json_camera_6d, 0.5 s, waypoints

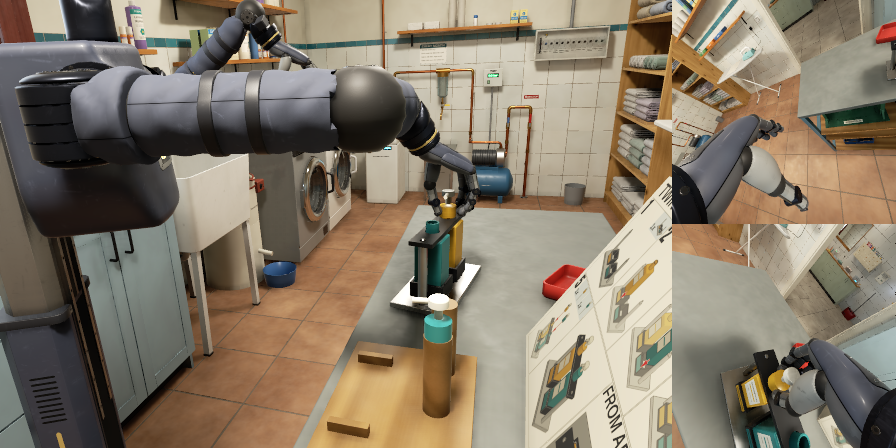R 212 -31 904, 4 94 33, 97 -12 20, 25, tips 14 27 124, 22 68 125, 4 66 124, -13 63 122, -27 65 110. L -97 -341 1248, 5 94 33, -98 11 -18, 96, tips 15 12 123, 21 -106 124, 4 -106 125, -13 -107 122, -28 -104 102. Base. Camera 425, -5 -94 -32
{"right": {"position": [0.212, -0.031, 0.904], "rotation": [-0.226, -0.310, 0.923, 0.973, -0.115, 0.200], "gripper": 0.025, "thumb": [0.014, 0.027, 0.124], "index": [0.022, 0.068, 0.125], "middle": [0.004, 0.066, 0.124], "ring": [-0.013, 0.063, 0.122], "little": [-0.027, 0.065, 0.110]}, "left": {"position": [-0.097, -0.341, 1.248], "rotation": [0.205, 0.309, -0.929, -0.978, 0.111, -0.179], "gripper": 0.096, "thumb": [0.015, 0.012, 0.123], "index": [0.021, -0.106, 0.124], "middle": [0.004, -0.106, 0.125], "ring": [-0.013, -0.107, 0.122], "little": [-0.028, -0.104, 0.102]}, "base": [0.000, 0.000, 0.000]}

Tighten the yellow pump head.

{"right": {"position": [0.213, -0.031, 0.905], "rotation": [0.707, -0.264, 0.656, 0.706, 0.196, -0.681], "gripper": 0.010, "thumb": [0.019, 0.038, 0.122], "index": [0.021, 0.062, 0.124], "middle": [0.004, 0.065, 0.124], "ring": [-0.013, 0.063, 0.122], "little": [-0.027, 0.065, 0.110]}, "left": {"position": [-0.096, -0.340, 1.249], "rotation": [0.205, 0.308, -0.929, -0.978, 0.111, -0.179], "gripper": 0.096, "thumb": [0.015, 0.012, 0.123], "index": [0.021, -0.106, 0.124], "middle": [0.004, -0.106, 0.125], "ring": [-0.013, -0.107, 0.122], "little": [-0.028, -0.104, 0.102]}, "base": [0.000, 0.000, 0.000]}
